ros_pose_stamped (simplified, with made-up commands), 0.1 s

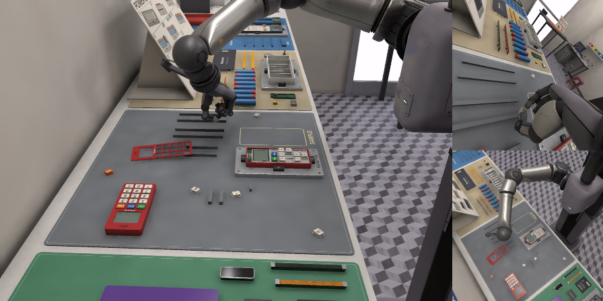R 493 -111 44, 12 -1 -99, -72 -69 -8, 3, tips 15 27 91, 15 49 92, 6 36 57, -8 35 50. Base. Camera 417 764 473, 5 -86 -50, -100 -6 -1
pose: {position: {x: 0.4931, y: -0.1109, z: 0.0440}, orientation: {x: -0.916, y: 0.396, z: -0.059, w: 0.020}}
gripper: {position: 0.0034}
thumb: {thumb_x: 0.0150, thumb_y: 0.0268, thumb_z: 0.0905}
index: {index_x: 0.0152, index_y: 0.0493, index_z: 0.0919}
middle: {middle_x: 0.0057, middle_y: 0.0362, middle_z: 0.0571}
ring: {ring_x: -0.0083, ring_y: 0.0350, ring_z: 0.0502}
base: {forward: 0.0000, left: 0.0000, turn_left: 0.000}

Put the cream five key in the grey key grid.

pose: {position: {x: 0.4672, y: -0.0935, z: 0.0437}, orientation: {x: -0.803, y: 0.592, z: -0.075, w: 0.005}}
gripper: {position: 0.0000}
thumb: {thumb_x: 0.0147, thumb_y: 0.0291, thumb_z: 0.0893}
index: {index_x: 0.0159, index_y: 0.0472, index_z: 0.0906}
ring: {ring_x: -0.0083, ring_y: 0.0350, ring_z: 0.0501}
